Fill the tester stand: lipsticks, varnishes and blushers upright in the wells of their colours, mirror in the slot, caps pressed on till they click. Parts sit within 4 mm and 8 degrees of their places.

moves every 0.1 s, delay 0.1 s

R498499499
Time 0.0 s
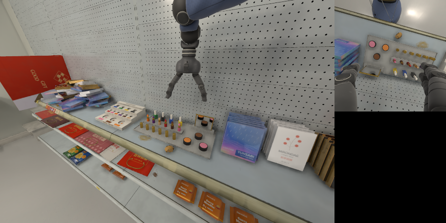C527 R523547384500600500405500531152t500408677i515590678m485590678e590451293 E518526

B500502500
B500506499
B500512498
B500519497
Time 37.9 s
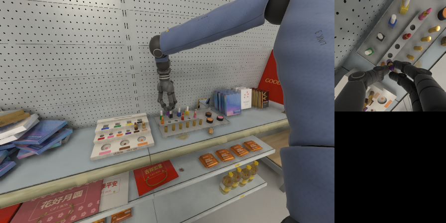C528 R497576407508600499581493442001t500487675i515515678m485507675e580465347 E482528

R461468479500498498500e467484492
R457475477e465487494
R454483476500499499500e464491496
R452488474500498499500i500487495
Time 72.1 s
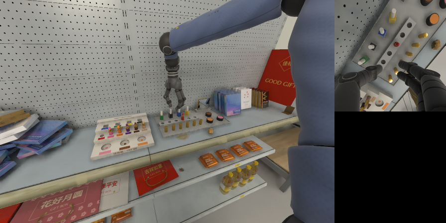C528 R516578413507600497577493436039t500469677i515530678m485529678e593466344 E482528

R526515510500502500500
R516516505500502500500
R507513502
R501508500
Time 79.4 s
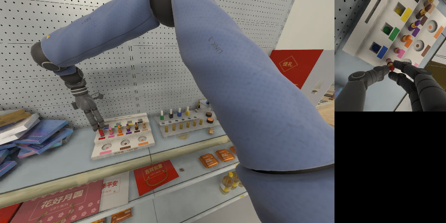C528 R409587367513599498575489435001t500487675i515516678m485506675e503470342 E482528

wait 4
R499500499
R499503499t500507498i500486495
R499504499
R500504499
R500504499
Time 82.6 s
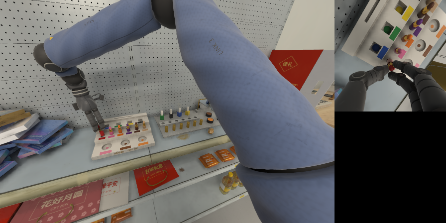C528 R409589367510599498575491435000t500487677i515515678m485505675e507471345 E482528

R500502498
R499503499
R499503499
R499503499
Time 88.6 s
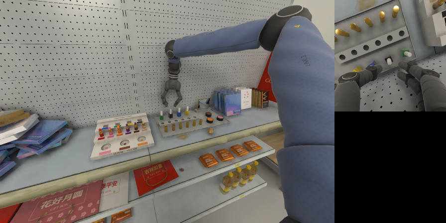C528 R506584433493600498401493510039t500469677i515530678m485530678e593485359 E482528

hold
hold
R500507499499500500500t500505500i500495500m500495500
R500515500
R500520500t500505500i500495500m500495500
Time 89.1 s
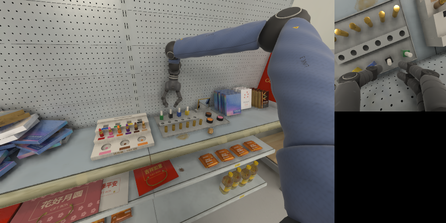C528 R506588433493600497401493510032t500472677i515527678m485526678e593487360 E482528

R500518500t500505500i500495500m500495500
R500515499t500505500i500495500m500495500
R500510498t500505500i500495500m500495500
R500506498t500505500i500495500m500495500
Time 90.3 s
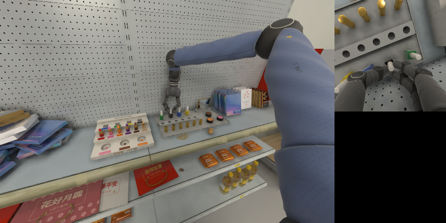C528 R507596433493600497401493510005t500486676i515515678m485511677e595492363 E482528

R499493498t500507497i500491496m500496498
R499489498m500498500
R500487499
R500489499
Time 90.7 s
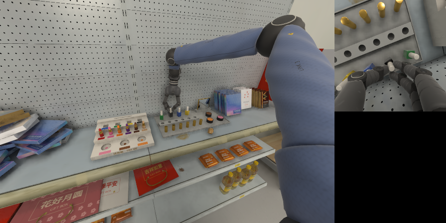C528 R506593433493600498401493510002t500487675i515515678m485507676e594489361 E482528

R499492499
hold
hold
R500499498
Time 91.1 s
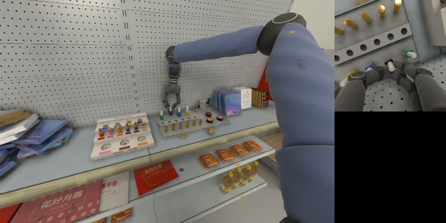C528 R506591433493600497401493510002t500487675i515515678m485507676e594489361 E482528

hold
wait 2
R499493496
R498486493
R493476486500502500500
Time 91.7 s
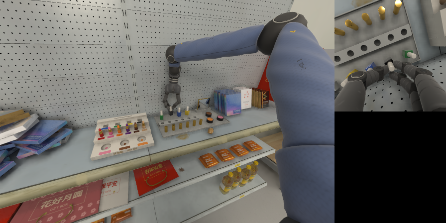C529 R506589432493600497401493510002t500487675i515515678m485507676e594488360 E482528

R486469480500503500500
R476469473500503501500e493486493
R467474469499504501500e489488496
R460479468499504501500e484489498
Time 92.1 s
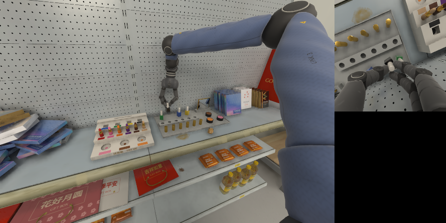C528 R497577422491600498402492516002t500487675i515515678m485507676e592482357 E482528

R458485469499504501500e478483495
R455490470499504501500e477484496
R454492470499504501500e477492501
R454497473499504502500e478501506
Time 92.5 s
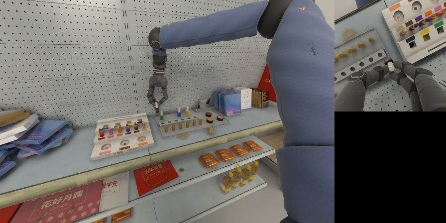C528 R479573410490600498403491522002t500487675i515515678m485507676e583475355 E482528

R455501475499505502500e477504508
R458504480500505502500
R463506486500504502500
R473510493499503501500
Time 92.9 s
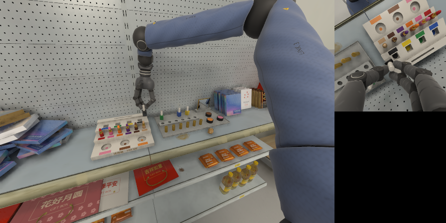C528 R461575402489599498405490528002t500487675i515515678m485507676e573477359 E482528

R482512500499502501500t500506498i500490496
R491511501500501501500
R497507500
R500503498
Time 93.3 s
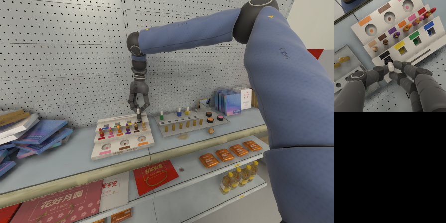C528 R457580402488599498405489530002t500486676i515515678m485507676e569480361 E482528

hold
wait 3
R499498499
hold
hold
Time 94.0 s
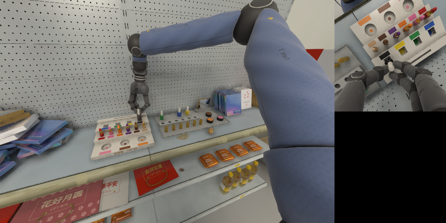C528 R457580402488599498405489530002t500486676i515515678m485507676e569480361 E482528

hold
R500500498500501500500
R500502499501501498500e495498499
R500503499502501498500
R499502498
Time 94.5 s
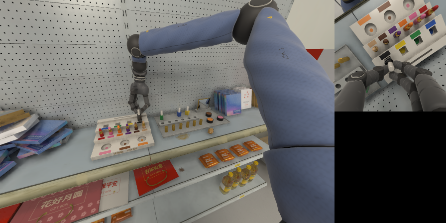C528 R457581402489599499406490531002t500486676i515515678m485507676e568479361 E482528

R500503499
R500504499
R500504499
R499504498
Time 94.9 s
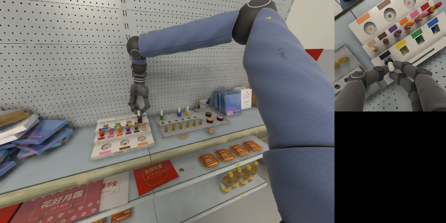C528 R457583402489599500406490531002t500486676i515515678m485507676e568480362 E482528

R499504498
R499504499
R500503499
hold
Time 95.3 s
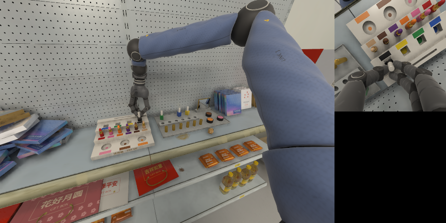C528 R457586402489599500406490531002t500486676i515515678m485507676e568481362 E482528

hold
hold
R499498499500500499500t500503499i500495498
R499497499t500500501i500499500
Rt500498500i500502500m500502500
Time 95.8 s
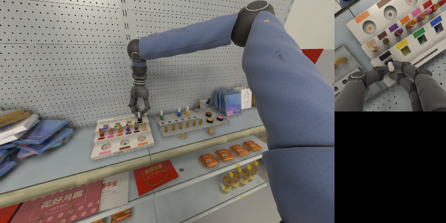C528 R457586402490599499405491531003t500486676i515515678m485507676e567481362 E482528

R500496498t500497500i500503500m500503500
R500491498t500496499i500504499m500505500
R500486498t500492500i500508500m500511501
R506484498500499500500t500486500i500513500m500518502
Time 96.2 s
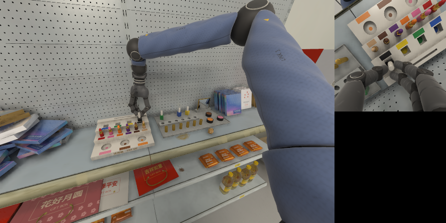C528 R457583402490599500406491531010t500482676i515519678m485510676e568480361 E482528

R516484498500498500500i500510501m500517502e513492493
R530485503500497500500i500506500e523493491
R542487510500497499500m500506501e530496491
R548491515500497499500e532500493
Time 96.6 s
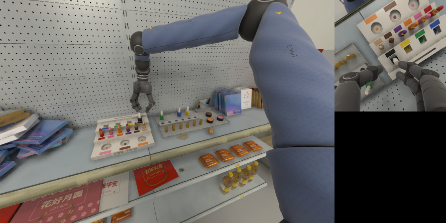C528 R466577403490599499405490528037t500470676i515530678m485528678e578477358 E482528

R548493518500497499500e530501493
R547495520500497499500e527502493
R547496521500497499500e525502494
R547496522500497499500e524503494
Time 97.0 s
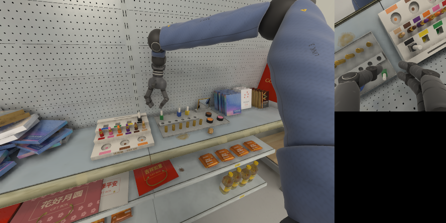C528 R487575412490600499403491524038t500469676i515530678m485529678e591477354 E482528

R548498523500497499500t500499501e521504495
R548499523500497498500e519504495
R546500523501497498500e517504496
R546501525501497498500e515505497
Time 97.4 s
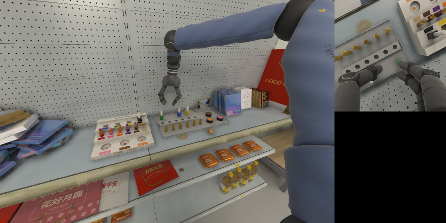C528 R508575422491600498402492519039t500468677i515530678m485529678e600478351 E482528

R545502525501497499500e512506499
R544503526501497499500e510506500
R543505527501497499500e507506502
R537506525500498498500
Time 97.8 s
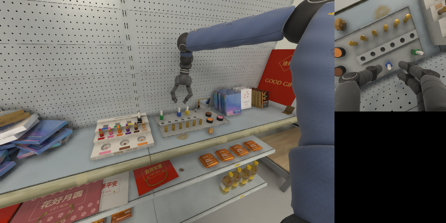C528 R527577434492600498401492515039t500468677i515530678m485529678e606480350 E482528

R530508522500498498500
R519511518501498499500
R511512514501498499500
R504510507
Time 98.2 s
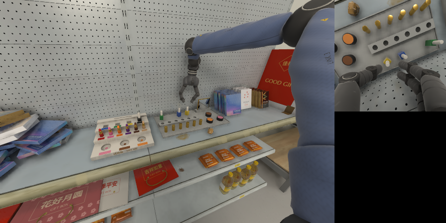C528 R539582443492600497401493512039t500468677i515530678m485529678e605484353 E482528

R500507501
hold
R500499498501500500500
hold
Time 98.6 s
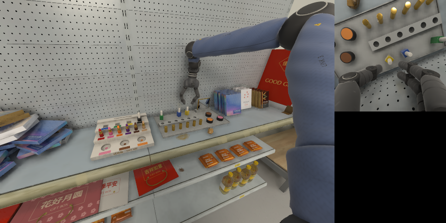C528 R539585444493600497401494511039t500468677i515530678m485529678e606485353 E482528

R499499499
hold
hold
hold
